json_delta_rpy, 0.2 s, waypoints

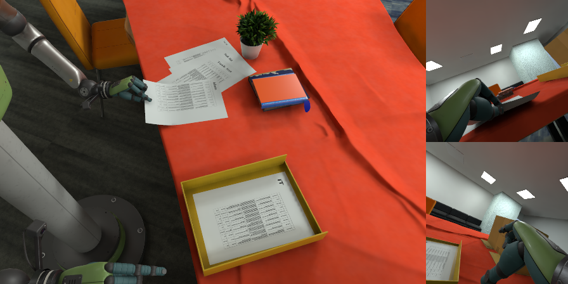R 496 -341 1001, 76 18 -63, 65 -11 75, 72, tips 15 -12 123, 15 105 124, 6 44 75, -10 41 66, -22 39 59. L 386 287 799, 83 -19 -52, -55 -12 -83, 0, tips 15 -39 126, 17 -52 126, 6 -44 74, -10 -40 66, -21 -39 60. Camera 627 -459 1583, 0 58 -82, 100 0 0

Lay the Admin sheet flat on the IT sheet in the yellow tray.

{"right": {"position": {"x": -0.1, "y": -0.1, "z": 0.0}, "thumb": {"thumb_x": 0.0, "thumb_y": -0.3, "thumb_z": 0.5}, "index": {"index_x": 0.1, "index_y": 0.2, "index_z": -0.4}, "middle": {"middle_x": 0.0, "middle_y": 0.0, "middle_z": 0.1}, "ring": {"ring_x": -0.2, "ring_y": 0.2, "ring_z": -0.7}, "little": {"little_x": 0.3, "little_y": 0.0, "little_z": 0.1}}, "left": {"position": {"x": 9.2, "y": 1.1, "z": 42.2}, "rotation": {"roll": -1.0, "pitch": -0.5, "yaw": 1.0}, "grip": 0.01, "thumb": {"thumb_x": 1.0, "thumb_y": -11.0, "thumb_z": -4.0}, "index": {"index_x": 1.0, "index_y": 10.0, "index_z": -3.0}, "middle": {"middle_x": 0.0, "middle_y": 0.0, "middle_z": -3.0}, "ring": {"ring_x": 0.0, "ring_y": 0.0, "ring_z": -3.0}, "little": {"little_x": 0.0, "little_y": 0.0, "little_z": -2.0}}}
